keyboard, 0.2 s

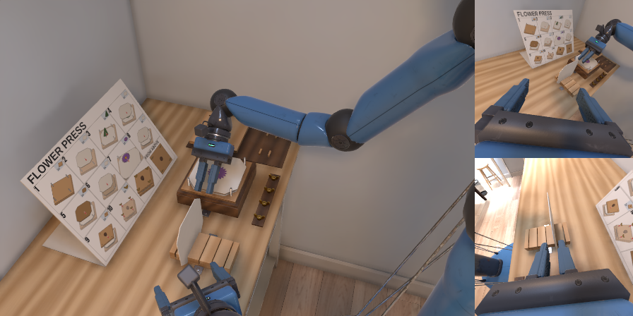R -87 821 746, -23 64 -73, -95 0 30, 20. L -88 684 397, -39 50 77, 89 0 45, 94. Base. Camera 1757, 0 69 72, 100 0 0

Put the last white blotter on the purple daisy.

R> a1 f2 s2
